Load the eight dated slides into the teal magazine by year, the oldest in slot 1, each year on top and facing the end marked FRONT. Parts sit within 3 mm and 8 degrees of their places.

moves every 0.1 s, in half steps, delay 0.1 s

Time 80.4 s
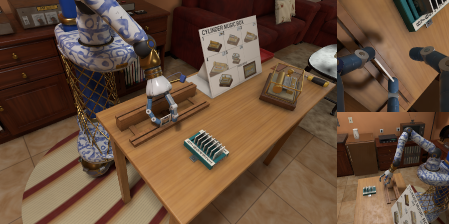C542 R509622379535583457459473413056t500463647i530518647m469519647e428515408

Rt500505499i496498499m505496499
Rm503496499
hold
hold
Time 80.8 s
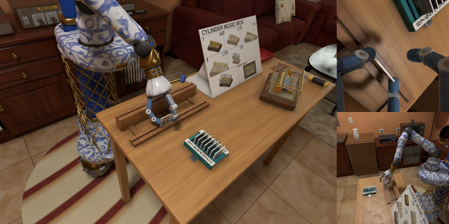C542 R509622379535583457459473413052t500464647i527516646m470518646e428515408

R500494500499500497500
R501482498
R512468491502500497500
R528462482502500497500
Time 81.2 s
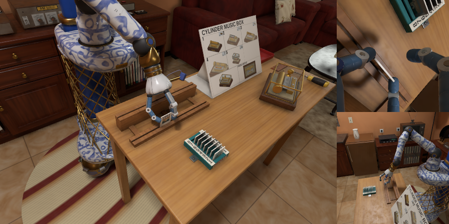C542 R509619378536583457459473413052t500464647i527515646m470519646e427514409

R552470468503500495500
R573484457504500493500
R578498452502500492500
R576504452501500494500
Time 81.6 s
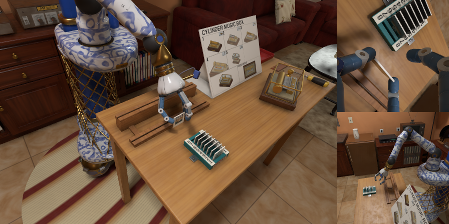C542 R520613372539583459458477412052t500464647i527515646m470519646e433513410

R564510459501500494500
R551516470501500494500
R528518482
R511518493
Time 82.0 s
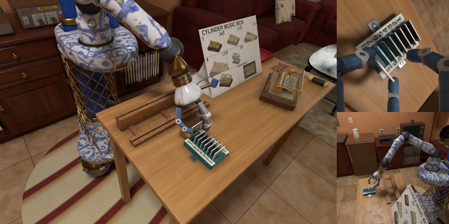C542 R536615363543582462457481412052t500464647i527515646m470519646e442522406

R502512497
hold
hold
hold
R500504500501502498500
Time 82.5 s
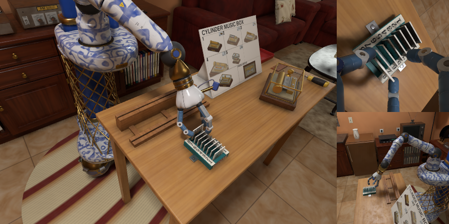C542 R536616363543582461457481412052t500464647i527515646m470519646e443524406

R500508500
R498510499
R497508498
R495506497
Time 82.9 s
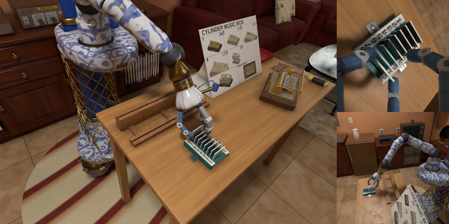C542 R536617362543581461456481412052t500464647i527515646m470519646e443525405

R497506498
R498508499499500502500
R501510503497500505500
R500500500500500500500
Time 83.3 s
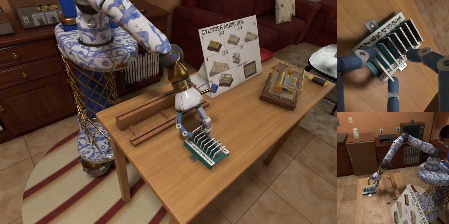C542 R536618362543581461456481412052t500464647i527515646m470518646e443525405

R499496497502500497500
R498500499
hold
hold
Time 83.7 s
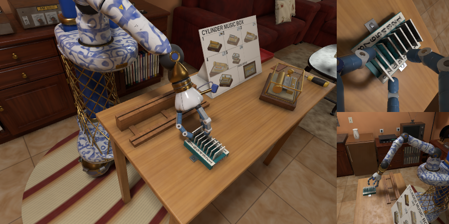C542 R536618362543581461456482412052t500464647i527515646m470518646e443525405

hold
R499502502499500502500
R499506502494498506500
R501510503490498508500
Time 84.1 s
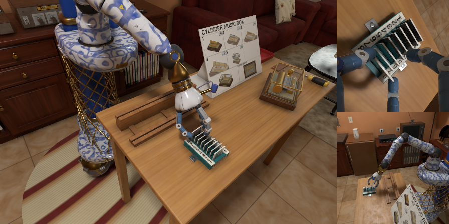C542 R536618362543582461456481412052t500464647i527515646m470518646e443525405

R500502500500500500500
hold
hold
hold
